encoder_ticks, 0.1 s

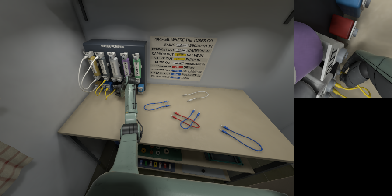R joints 79 51 62 32 -84 123, 388 -762 75, 92 -35 -18, -21 -7 -97, 0, tips 18 52 146, 21 77 150, 9 54 75, -13 51 67. Torso joints 440. Base. Head -84 43. Camera 38 -80 626, 7 -73 -68, -100 -10 0
2944,2631,2757,2415,1096,3445,0,18,52,146,21,77,150,9,54,75,-13,51,67,440,0,0,2048,1088,2536

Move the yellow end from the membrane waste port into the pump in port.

2943,2619,2777,2413,1105,3444,0,26,91,122,30,31,125,9,54,75,-13,52,68,440,0,0,2047,1089,2536
